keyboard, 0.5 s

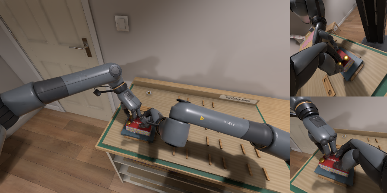R -12 465 325, -59 79 16, 26 0 96, 14, tips 17 32 124, 25 62 124, 6 62 125, -13 40 66. L -66 469 361, 0 100 -1, -82 1 58, 13, tips 17 -30 124, 25 -59 124, 6 -59 125, -14 -42 56. Base. Camera 558, 0 68 73, 100 0 0

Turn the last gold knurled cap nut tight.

L> f1 q22 j1 z10 thumb 0 6 0 index 0 -5 0 middle 0 -4 0 ring 0 0 1
